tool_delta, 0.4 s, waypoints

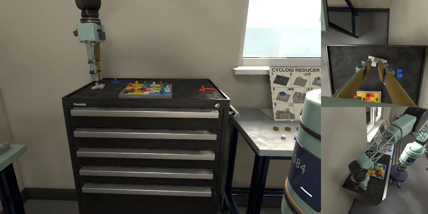R -320 168 1026, 2 100 -1, 17 1 98, 30. Base. Camera 232, 0 31 95, 100 0 0

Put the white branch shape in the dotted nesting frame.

R506502503499502499500 B500500500
